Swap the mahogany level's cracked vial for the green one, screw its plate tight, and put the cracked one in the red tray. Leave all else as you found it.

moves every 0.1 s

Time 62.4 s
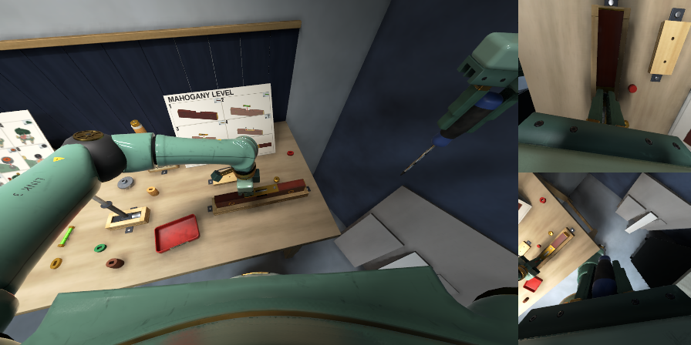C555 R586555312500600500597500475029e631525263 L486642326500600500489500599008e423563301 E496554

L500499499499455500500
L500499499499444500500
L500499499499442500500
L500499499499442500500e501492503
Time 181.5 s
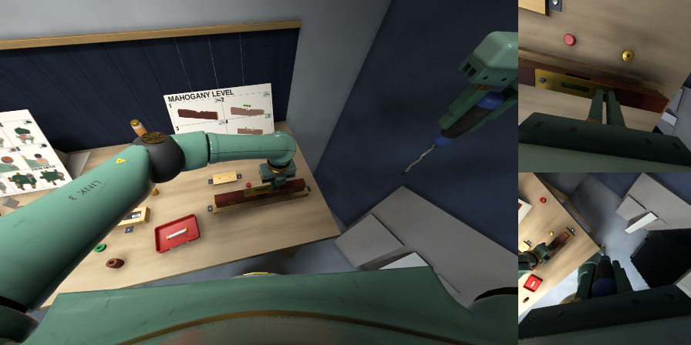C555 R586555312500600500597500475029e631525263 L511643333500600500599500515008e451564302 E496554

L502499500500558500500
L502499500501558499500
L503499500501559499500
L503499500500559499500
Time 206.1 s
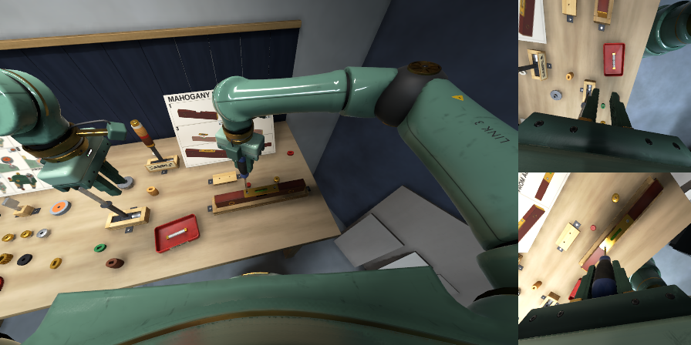C555 R487605327500600501589500454029e557541316 L416590300500600500517500401021e363531251 E496554

R501500500500527500500
R501500500500527500500
R501500499500527500500
R501500499500526500500
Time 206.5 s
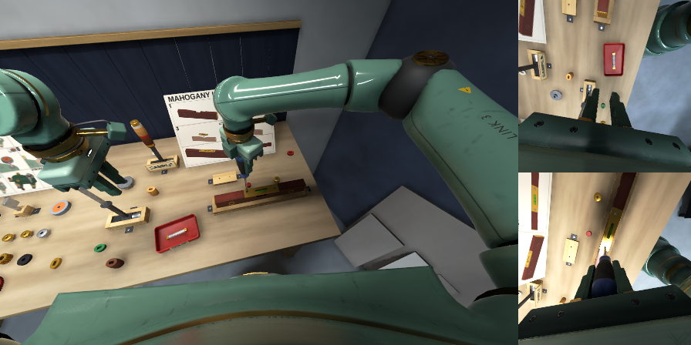C555 R487605327500600500565500424029e557538316 L416590300500600500517500401021e363531251 E496554

R501500499500526500500
R501500500500526500500
R501500500500517500500
hold
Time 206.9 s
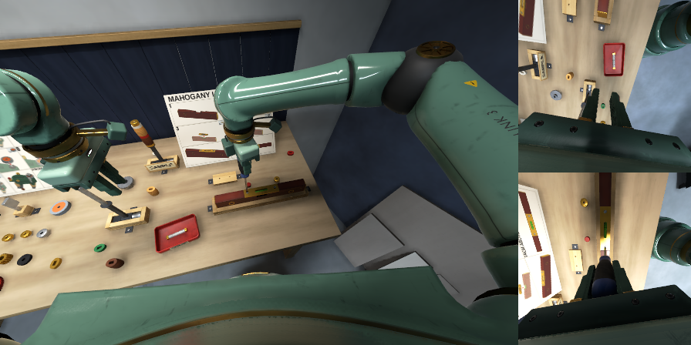C555 R488605327500600500542500409029e557535315 L416590300500600500517500401021e363531251 E496554

hold
R500499500500497500500 L511498502500501496539
R500496500500493500500 L523497504501501492500
R500487500 L537495506501502487500
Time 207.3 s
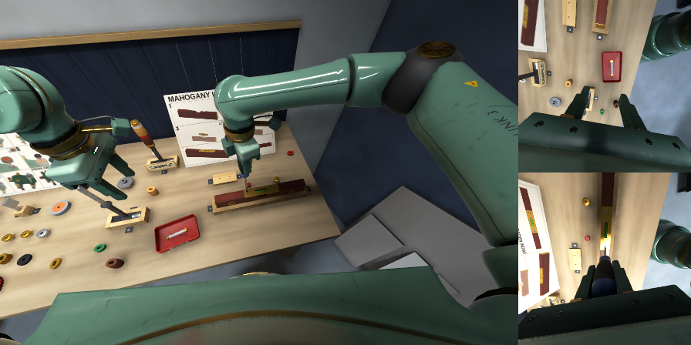C555 R488604327500600500547500412029e557535315 L422590301508600501516500401060e364531252 E496554

R501477498500499500500 L548494508501502483500
R503475494499510504500 L557492509502502480500e508498520
R504478491498521510500 L562491510503503477500e510498521
R505484489496533516500 L565489511503503476500e510504523
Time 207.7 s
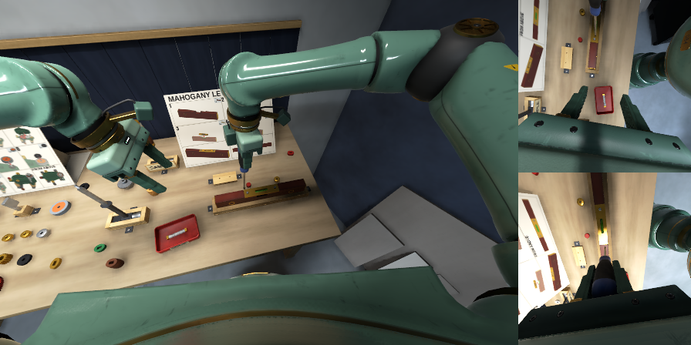C555 R489594324490600499528502404029e562529315 L446586306536593503512498401060e368529261 E496554

R505489488492542519500 L565489511503503476500e512508525
R504491487488546521500 L562489511503502476500
R505492485484546521500 L557490510503502478500
R506492485480544521500 L546494507503501482500
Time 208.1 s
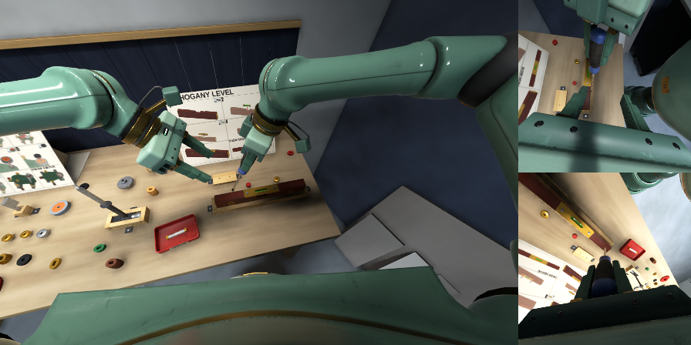C555 R491590319460592497464482408029e580530312 L471582310563578504508499400060e373534272 E496554

R506492485477542520500 L536498505502501486500
R505492486477537518500 L526503503502501491500
R504493488479530516500 L519508502501500496500
R503495491483521512500 L516512501
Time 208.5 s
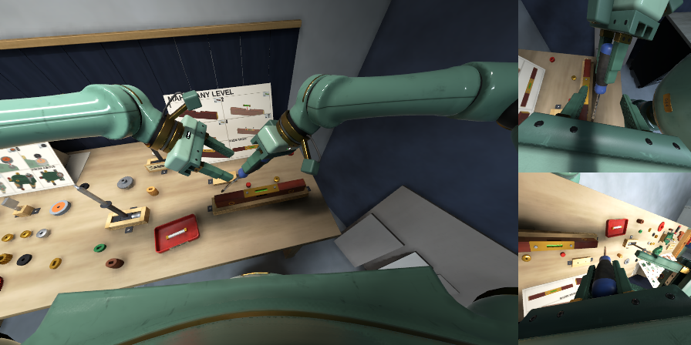C555 R492587314439579496437448443029e596536306 L481584312571571505507500400060e377538278 E496554

R503497494488513508500 L515513501
R501498497494507504500 L514514501
L513514500
L513512500
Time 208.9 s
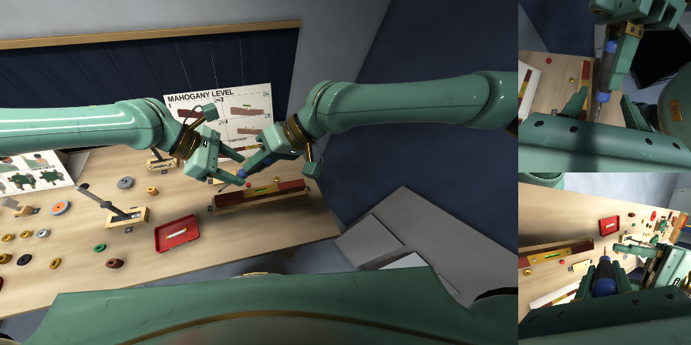C555 R493587312433574495434438457029e600538304 L488591313571571505507500400060e382541283 E496554

L511510500
L507507500
L503503500500500500460
R500499499 L501501500500500500460
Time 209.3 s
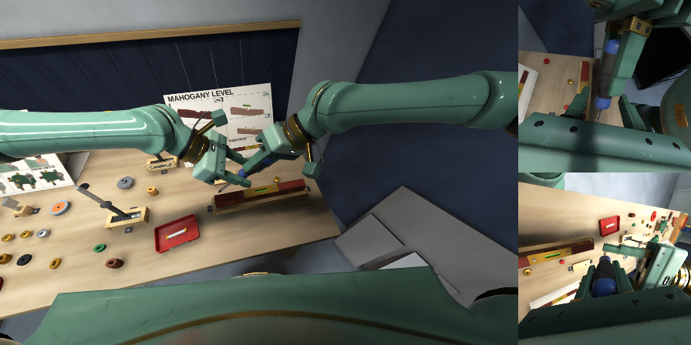C555 R493587312433574495434438457029e600538304 L490593313571571505507500400037e385543286 E496554

L500500500500500500460
L500499499500500500473
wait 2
R500500500500500500531
L500500499
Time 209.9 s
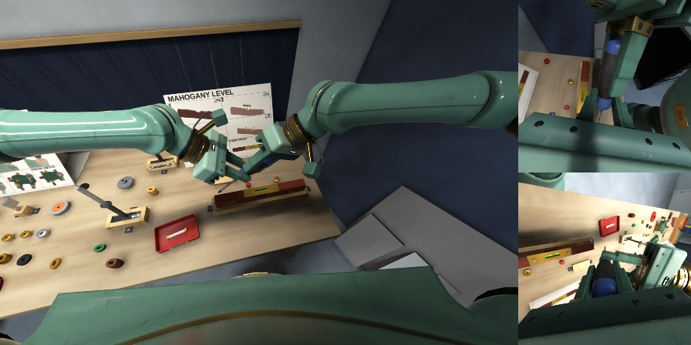C555 R493587312433574495434438457030e600538304 L490593313571571505507500400027e385543286 E496554

hold
hold
R501499499
R502498499
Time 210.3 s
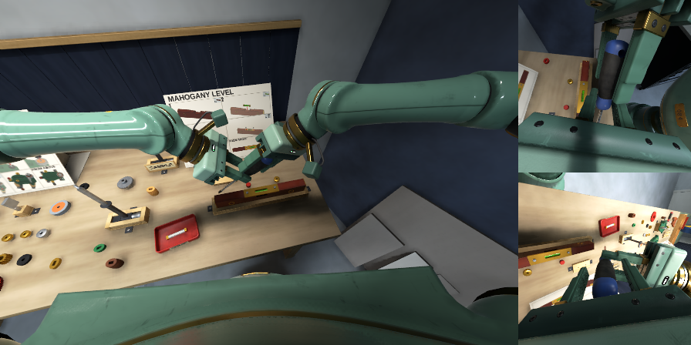C555 R493586312433574495434438457060e600538304 L490593313571571505507500400027e385543286 E496554

R504495500
R509489500
R516483500 L500500499501501501500
R525474501 L500503497506506503500e502496502
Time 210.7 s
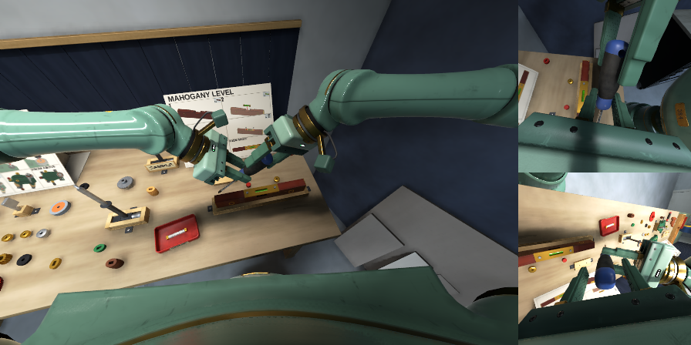C555 R499581313433574495434438457060e604536301 L490594313570571505506502400027e385543286 E496554

R533469501500500499500 L500507494513513506500
R543474499500499495500 L500511491519521509500
R551483496501499489500 L499514489522527511500
R560494493502499483500 L499516489524531512500
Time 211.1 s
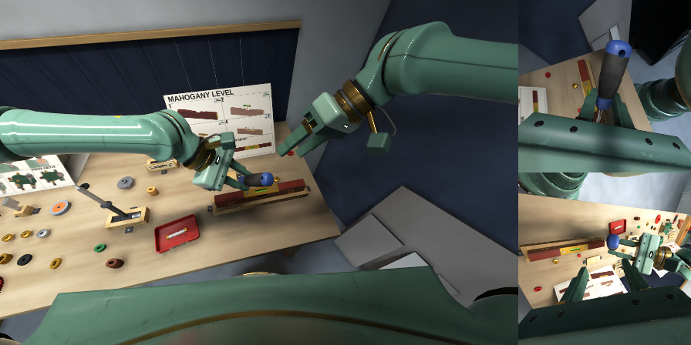C555 R514572312438579496430443456060e615530290 L490598310563578504477524406027e387542288 E496554

R566502491502498480500 L499516489524532512500
R570506489502498478500e522491467 L498516488522533512500
R571507489501498477500 L498516488521534512500
R570507489501498477500 L498516488519535512500
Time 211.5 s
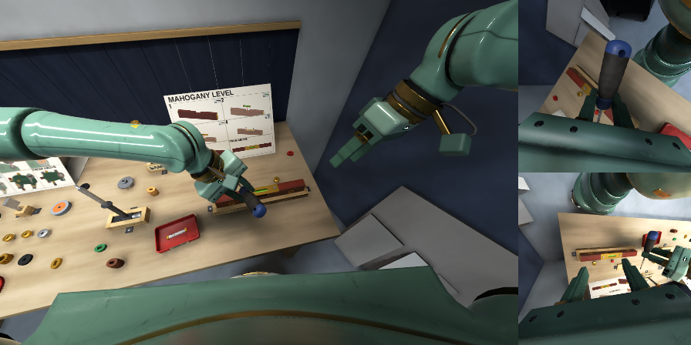C555 R546575308467594498417470452060e625528276 L489607304549587504427543447027e392543292 E496554

R568507490501498477500 L498516489518536512500
R563505491501498479500 L499516489517537512500
R554504492501499482500 L499515488516537512500
R541503493501499486500 L498515488514538512500
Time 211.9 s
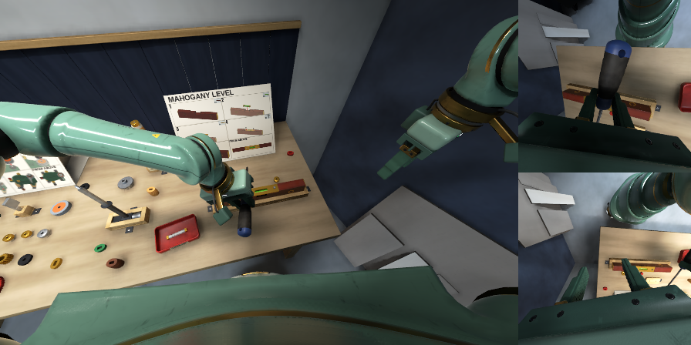C555 R571577304493600500414494450060e632530264 L489614300534594503406534504027e400543297 E496554

R528502496500499489500 L498515488512538511500
R514501498 L498515490510538511500
L498515490509540511500
L498514490508540511500
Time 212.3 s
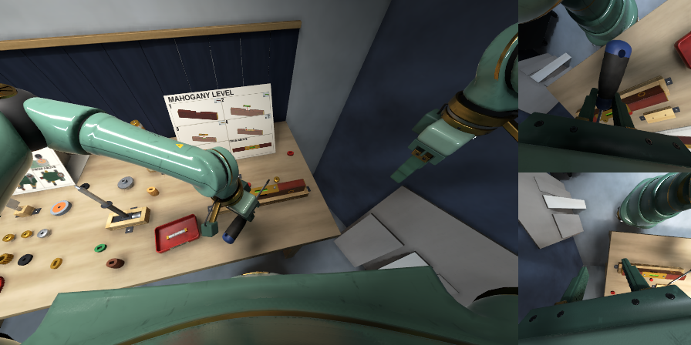C555 R576578304500600500414500449060e633532261 L488620295519598501421515560027e409543301 E496554

L498514491507540511500
L497514492505540511500
R500499500 L497515492503539511500
L499523491501531508500
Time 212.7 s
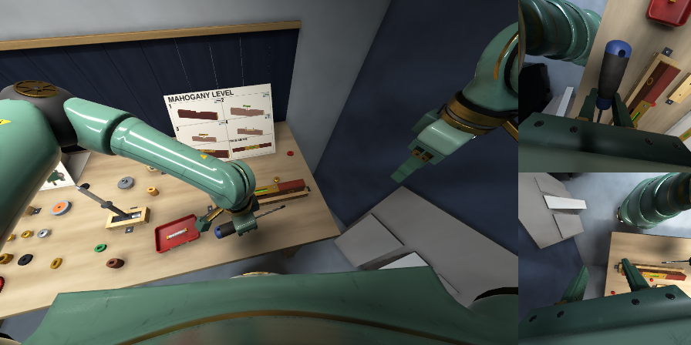C555 R576578304500600500414500449060e633532261 L487627292504600501465501594027e419543304 E496554

L500534489500521506500
L500545491500511503500
L500550496
L500546498
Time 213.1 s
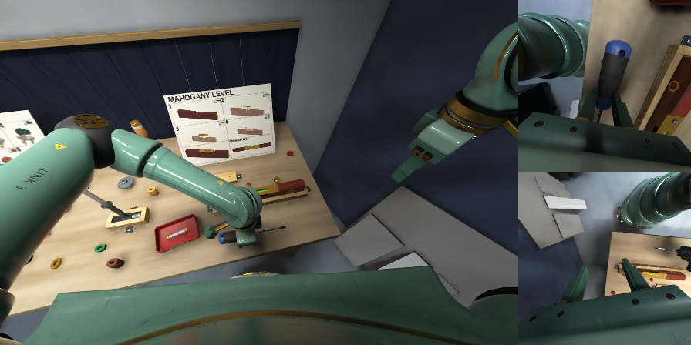C555 R576578304500600500414500449060e633532261 L487646289499600499480501598027e425556304 E496554

L500537499
L500529500
L500522500
L500513500
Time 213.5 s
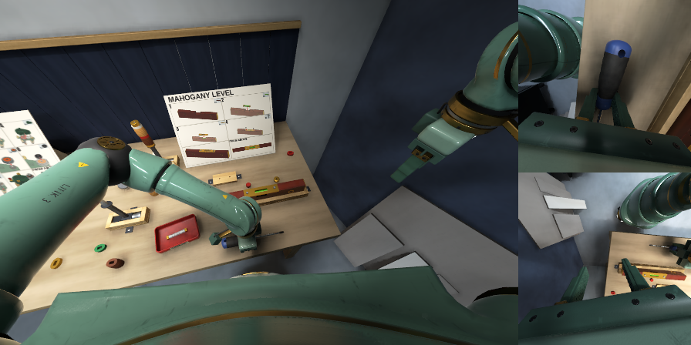C555 R576578304500600500414500449060e633532261 L487658289500600499479500598027e426566301 E496554

L500506500
hold
L500500500
L500500500
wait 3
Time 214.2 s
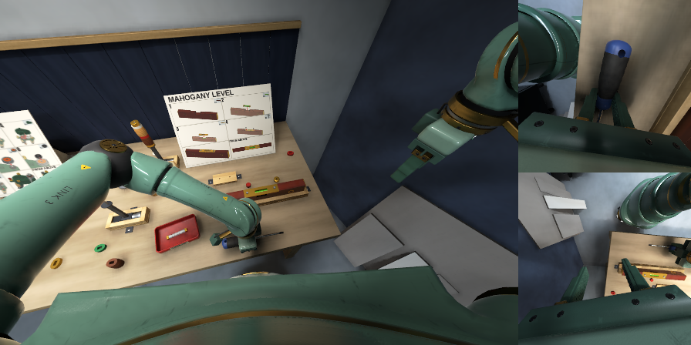C555 R576578304500600500414500449060e633532261 L487659289500600500479500598027e426568301 E496554

L500499499500500500533
hold
hold
hold
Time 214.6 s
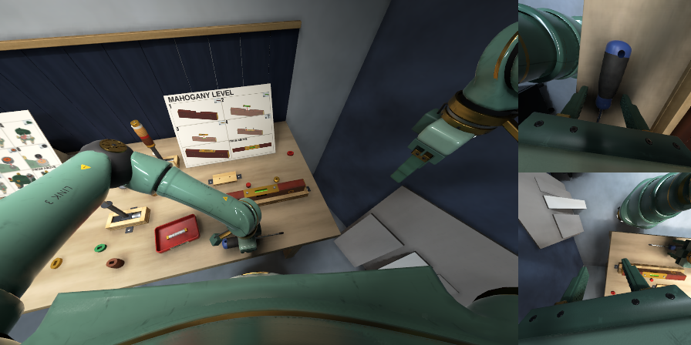C555 R576578304500600500414500449060e633532261 L487659289500600500479500598060e426568301 E496554

L499494500
L499485500
L500474500
L500465500
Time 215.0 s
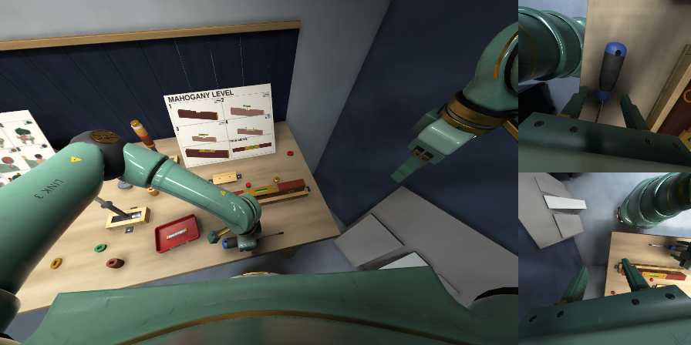C555 R576578304500600500414500449060e633532261 L487651289500600500479500598060e425563302 E496554

L499459500500500500520
L499455499
L500451499
L500446499
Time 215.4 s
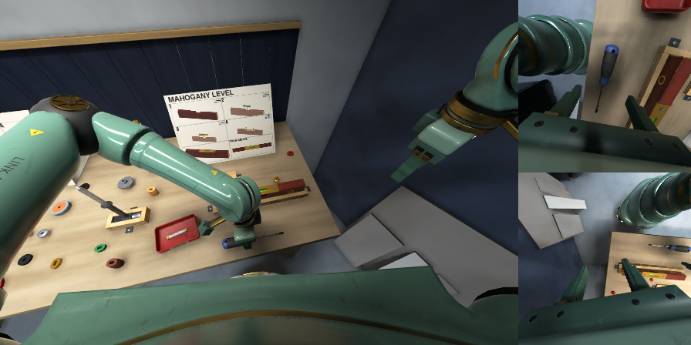C555 R576578304500600500414500449060e633532261 L487634289501600500479500598080e423549305 E496554

L500446499
L499450500
L499460500
L500472499
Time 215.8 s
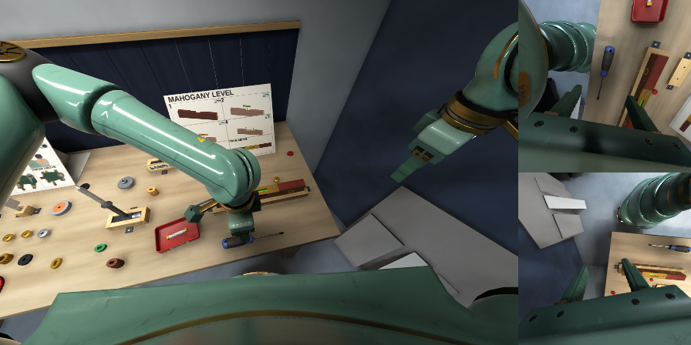C555 R576578304500600500414500449060e633532262 L487612289501600500479500598080e421532305 E496554

L500483500
L500493500
L500498500
hold
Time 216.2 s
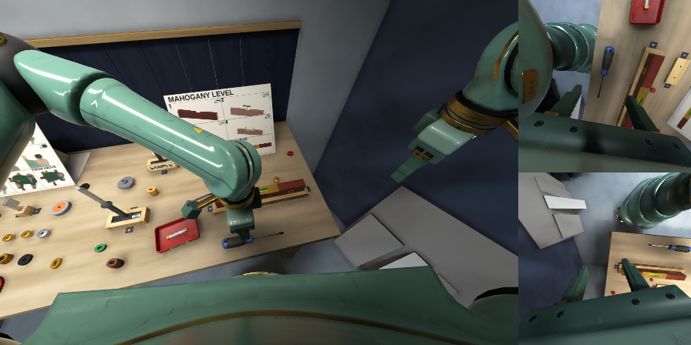C555 R576578304500600500414500449060e633532261 L487609289500600500479500598080e421529304 E496554

hold
hold
hold
hold
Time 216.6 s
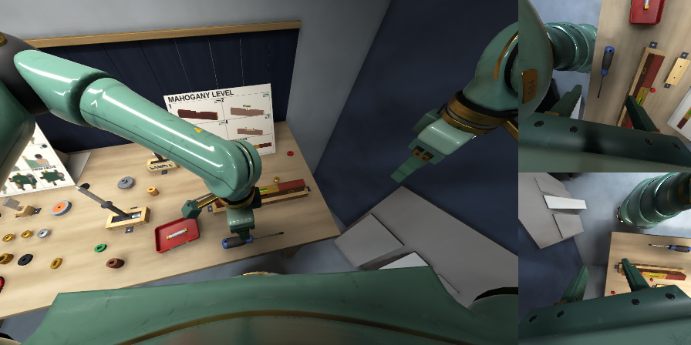C555 R576578304500600500414500449060e633532261 L487609289500600500479500598080e421529304 E496554

hold
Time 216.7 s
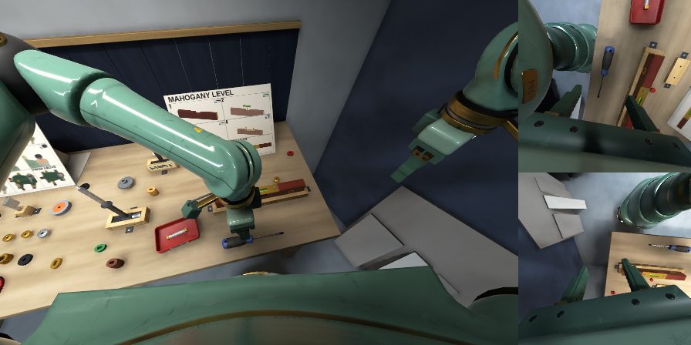C555 R576578304500600500414500449060e633532261 L487609289500600500479500598080e421529304 E496554

hold
hold
hold
hold
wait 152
done
